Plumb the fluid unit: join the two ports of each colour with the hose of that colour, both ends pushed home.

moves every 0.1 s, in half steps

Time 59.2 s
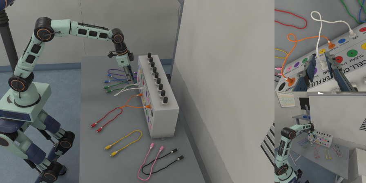C540 R502726548529596495518500598029e397645535

R435500530502570508500
R435500530502572508500
R436500534503572505500
R441504533503570504500
R446510534500570502500
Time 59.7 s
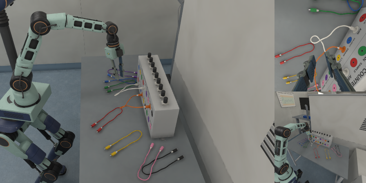C540 R487726556518597483570499571029e391643543

R451516537498570502500
R457522540498570500500
R463528540496572499500
R468532541494572499500
R473538545492570502500
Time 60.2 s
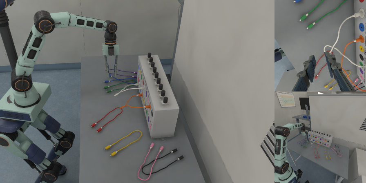C540 R474731566504596473599499513029e394646552

R478544543488568502500
R483550544486570503500
R485550546487570505500e558556545
R485550546487570507500
R487552548489568508500
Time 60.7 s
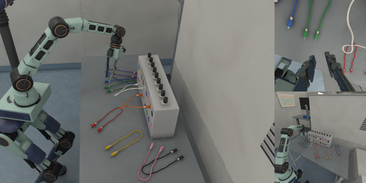C540 R469745580478592467583500444029e408659565

R487552548490566510500
R488558541492558510500
R490564531495548507500e524554538
R494560520499532504500e509542541
R499554513500514502500e504532530
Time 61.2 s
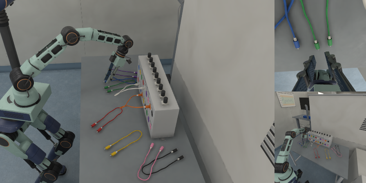C540 R466761590457587477547500412029e417676575

R498536502500504500500
hold
hold
hold
R507506531500498502492e503530526
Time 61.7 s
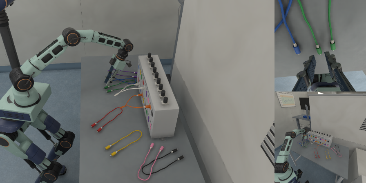C540 R466765590457587478546500411029e417678576

R509512555498498502500e507558543
R503522536e505542532
R498522492
R497512464
R495506458
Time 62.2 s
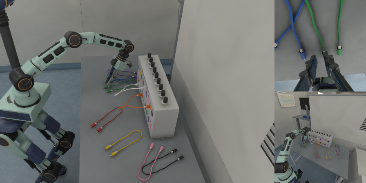C540 R467769595456587477547500411021e418684582

R496512472
R500520490
R500522500
R500516500
R500508500
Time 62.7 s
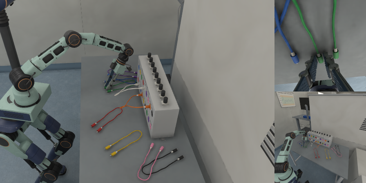C540 R466773590456587477546500411021e418683581

R500506500500500500490
R500506500500500500490
R500506500500500500490
R500504500500500502493
hold
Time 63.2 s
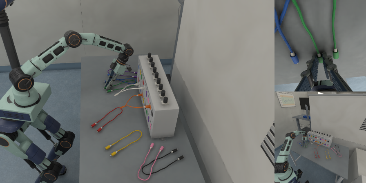C540 R466773590456587477546500411014e418684581

hold
hold
hold
R500470502500498500500
R502432502500494500500
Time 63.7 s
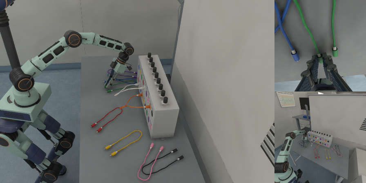C540 R466769590456587476547500412014e418683581

R509400502500478500500
R517386503496460503500
R524390507495444505500
R528398508493432506500
R532404508493428506500
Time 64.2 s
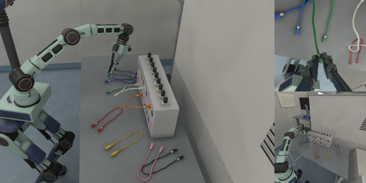C540 R472740592470585456582500443014e415680582

R532402508493426504500
R532404508493424504500
R533402510492424502500
R535402509492426500500
R535402509491426498500
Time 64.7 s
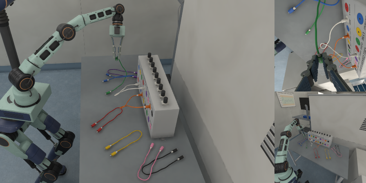C540 R481714594505581441600500509014e408675586

R533402510493426497500
R533402511493426497500
R533404511493428497500
R533404513495428495500
R533402513497426495500
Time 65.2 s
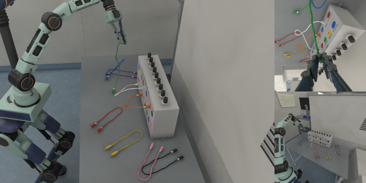C540 R490687597545577454572500570014e393657579

R531400512496426493500
R533402511496426493500
R533402513499426494500
R533404513499426494500
R528410508500428492500
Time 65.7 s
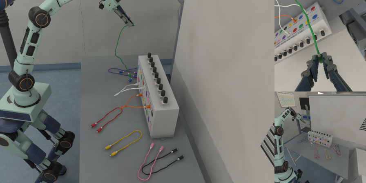C540 R499661601568573492510501599014e384644562

R510448488500440492500
R489500466501458494500
R471548447502478498500
R457574433500492502500
R459564439
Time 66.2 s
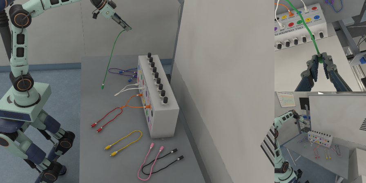C540 R493667588570570512483500599014e368636543

R474534465
R492510489
hold
hold
hold
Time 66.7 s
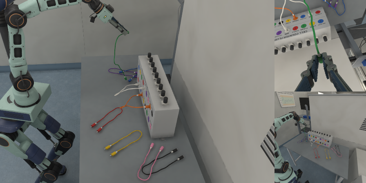C540 R491670586569571511484500599014e364635540

hold
R521512502
R537522502
R531518504
hold
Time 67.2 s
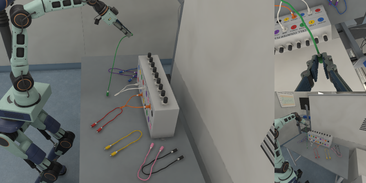C540 R497673586569571511484500599014e368636543

R498498498
hold
hold
hold
hold
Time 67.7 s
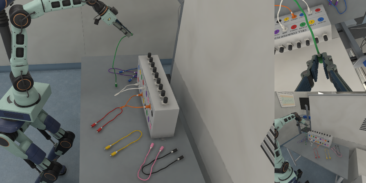C540 R496673586569571511484500599014e368635543

hold
hold
hold
hold
hold
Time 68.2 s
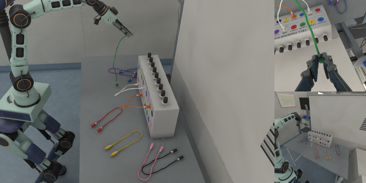C540 R496673586569571511484500599014e368635543

hold
hold
hold
Re498500509
hold
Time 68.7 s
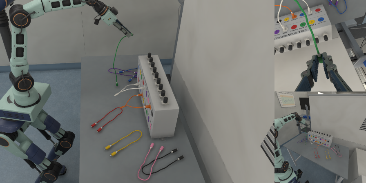C540 R497673586569571511484500599014e368635543

Re497500513
hold
Re495502515
hold
R500500502500500500500e495500517
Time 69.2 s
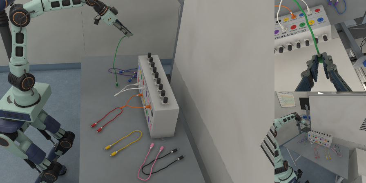C540 R496673586569571511484500599014e367636546

Re494500522
Re494502522
Re494504520
Re494504522
Re493504526
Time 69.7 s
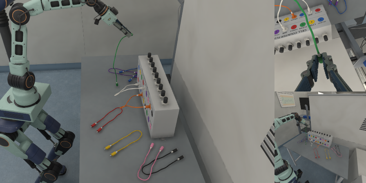C540 R497673586569571511484500599014e365636552

Re492506530
Re493508534
Re494508538
Re494510542
Re495514544
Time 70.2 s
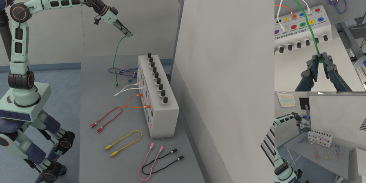C540 R496673586569571511484500599014e363638561

R500502498e497516546
Re498518547
Re502520549
R502500500e505524552
Re507528552
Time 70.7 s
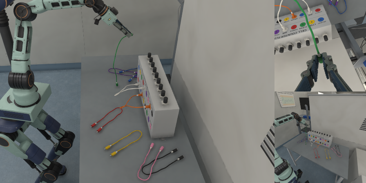C540 R496673586569571512483500599014e362644574

Re509530551
R493500495e504528546
R461498471500502502500e470508521
R427500442499502504500e440496504
R415506418499502506500e443502510
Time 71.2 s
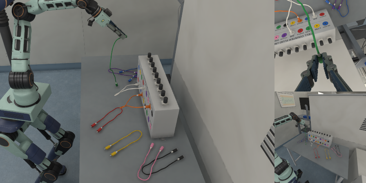C540 R486672577569572511484500599014e356648583

R424518410500500508500e463512518
R431530404498500509500e474510514
R439538402498502509500e485506507
R462562414498502511500e503504505
R487592427496500511500e520500500
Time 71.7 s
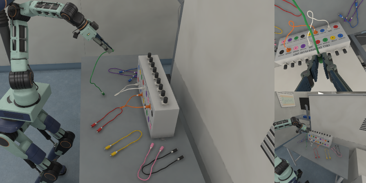C540 R471684554564576511484499599014e350650585

R510608443496500511500
R522614457498502511500
R529614463498502509500
R533612462497500507500
R538610457497500507500
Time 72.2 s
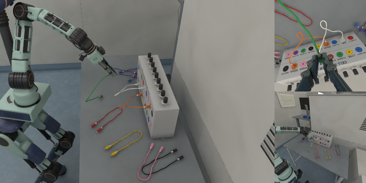C540 R478715542557581510484500599014e360646579

R544606454497500507500e579488457
R551600452497502507500e593502464
R555596450497502507500e603518474
R562588444e611534483
R569584441499500504500e617546484
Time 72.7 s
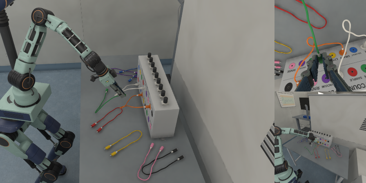C540 R493741528552585508484500599014e386648570

R573580440499500504500e619558481
R574578446499500504500
R573568460
R569554479
R562540493
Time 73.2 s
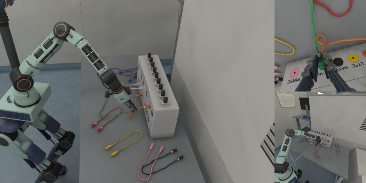C540 R512759517549587508484500599014e413664564

R551530502e538542498
R529516504500500500500
hold
hold
R500502502
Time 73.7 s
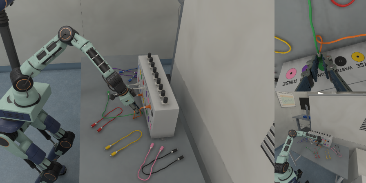C540 R517762517550587508484500599014e418670564

hold
hold
R502500500
R508498500500502502500
R513498503499502504500
R517498505499500504500
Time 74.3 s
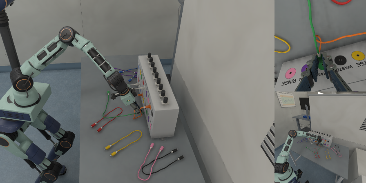C540 R518761518548587507485500599014e419671564

R519500502
R521502502
R524500505
R527500504499500494500
R533500503500500492500
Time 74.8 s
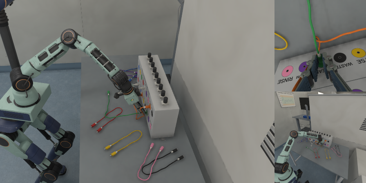C540 R522761519546588507484500599014e422674563

R540498506502502489500
R546498507501502487500
R542498506
R540498506
R525498503500500492500
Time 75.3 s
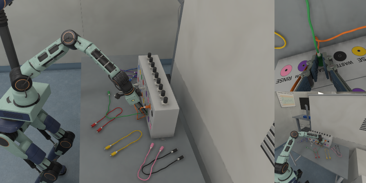C540 R523762519547588508485499599014e423675562

R508498500499500496500
R500498500e494496509
R494498499500500498500e496498509
R494498499e496498503
Re498498500
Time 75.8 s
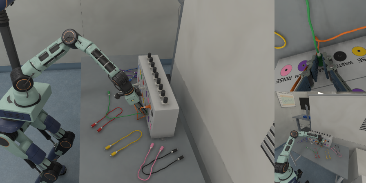C540 R523762519548587508485500599014e422674563

hold
R494498499500500502500
hold
hold
R496498499500500500515
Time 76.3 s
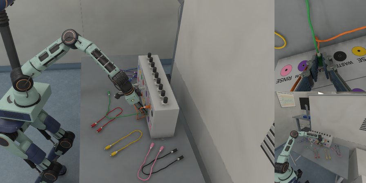C540 R523762519548588507485500599014e422674563

R498500498
R500500498
R498496498
R483478495500498502500
R462452494498494502500
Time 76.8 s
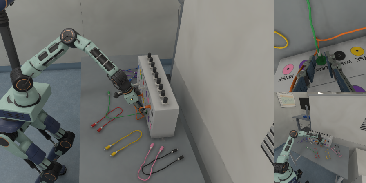C540 R520758518547588508484500599029e421672563

R443432491498486502500
R430426490498474502500
R422426490499460504500e453440471
R415428495499448506500e458448464
R418444519498440509500
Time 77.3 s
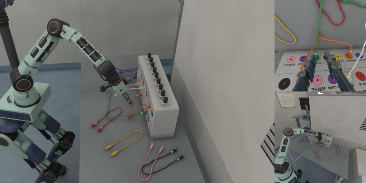C540 R500739517540589521452501588029e408657557

R424462545496436509500
R431482572493434508500
R437496589493434508500e469482510
R445508599495436507500e475490519
R452516604495440505500e478494523
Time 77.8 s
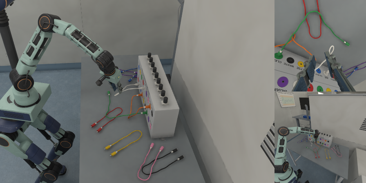C540 R483736538517593533411501545029e398649557

R456518603495442503500e477496525
R456518603493444504500e479496525
R458520603492446502500e481498526
R460524600494446501500e483502528
R466534583496456501500e493508526
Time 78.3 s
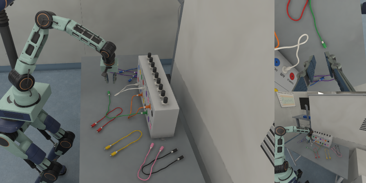C540 R472742565499595531400500495029e392649564

R472544563496466501500
R483548538498480500500
R495544515500490500500
R499528504
hold
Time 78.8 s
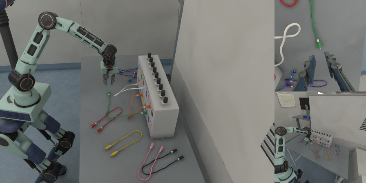C540 R469752573495595529402500482029e393651568

hold
hold
R500532500506500501500
R500564500513498501500e539524502
R502578498509498502500e543532509
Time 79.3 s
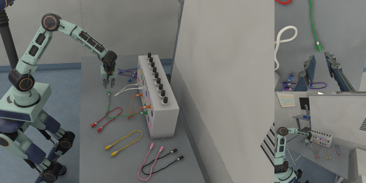C540 R469761573493594534402500481029e397654568

R500574500e535530511
R500560500e526524509
R500546498e520518506
R500530498e513512503
R500518500e507506503
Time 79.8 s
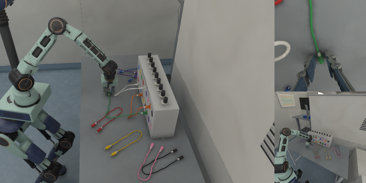C540 R469773573493593535402500481029e404659570

R500514500500500500490e505506503
R500514500500500500490
R500514500500500500490
R502514502498500500490
R504512501498500500491
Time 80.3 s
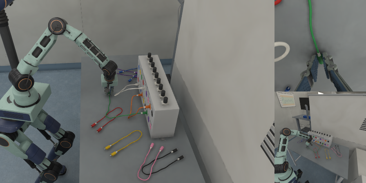C540 R469774572493593535402500481015e404660570

R502512502498500500493
hold
hold
hold
hold
R502476500500504500500
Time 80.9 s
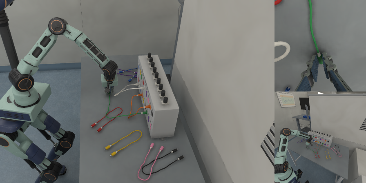C540 R469773572493593535402500481014e404660570

R506442499498510500500
R514416497496526499500e454466497
R524414497492544500500e450470506
R530432498490556502500e458480513
R536448497490562502500e468490521
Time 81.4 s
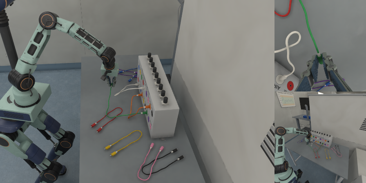C540 R474755572503595530401500512014e394653571

R538458496490564502500e477500527
R538458496493566504500e482506530
R540460496495568503500e490512531
R540464496498566500500e494516530
R544466495502566498500e497518527
